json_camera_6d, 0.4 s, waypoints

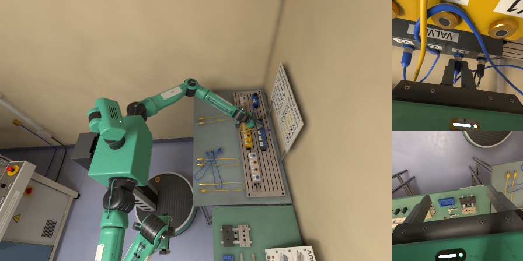R -115 440 843, 12 54 83, 0 -84 55, 110. L 459 -42 1431, 84 30 44, 1 -84 55, 13. Base. Camera 1298, -12 -55 -83
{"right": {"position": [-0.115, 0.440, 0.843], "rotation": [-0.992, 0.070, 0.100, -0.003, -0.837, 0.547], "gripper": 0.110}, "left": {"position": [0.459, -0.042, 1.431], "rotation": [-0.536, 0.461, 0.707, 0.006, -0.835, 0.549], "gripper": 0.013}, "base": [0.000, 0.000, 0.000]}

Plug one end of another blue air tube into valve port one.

{"right": {"position": [-0.115, 0.440, 0.844], "rotation": [-0.993, 0.070, 0.100, -0.004, -0.837, 0.548], "gripper": 0.110}, "left": {"position": [0.458, -0.042, 1.432], "rotation": [-0.543, 0.460, 0.702, 0.011, -0.832, 0.554], "gripper": 0.032}, "base": [0.000, 0.000, 0.000]}
